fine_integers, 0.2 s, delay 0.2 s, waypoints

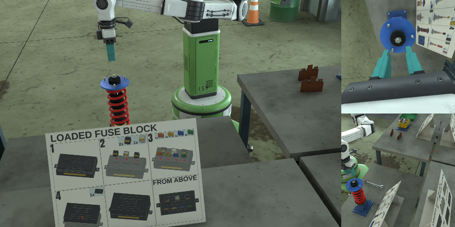R 509 -633 481, 1 0 -100, 100 -10 1, 34. Base. Camera 1956 -813 1079, -82 24 -53, 30 95 -4
50894,-63266,48087,23260,21047,50,3416,0,0,0

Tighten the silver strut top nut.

done
